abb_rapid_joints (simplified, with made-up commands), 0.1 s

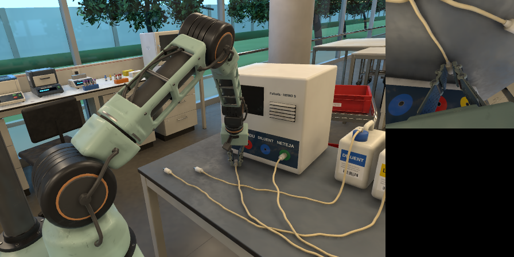R joints -5 54 25 87 -25 25 -6, 618 285 24, 24 26 -93, -71 71 1, 16. Torso joints 406. Base. Camera 18 -403 532, 48 80 -36, 84 -54 -8
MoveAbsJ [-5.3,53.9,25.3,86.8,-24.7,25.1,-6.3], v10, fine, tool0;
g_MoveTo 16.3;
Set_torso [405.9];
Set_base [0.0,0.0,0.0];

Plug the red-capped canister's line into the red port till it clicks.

MoveAbsJ [-6.0,51.4,24.4,88.9,-23.9,24.8,-3.9], v100, fine, tool0;
g_MoveTo 0.3;
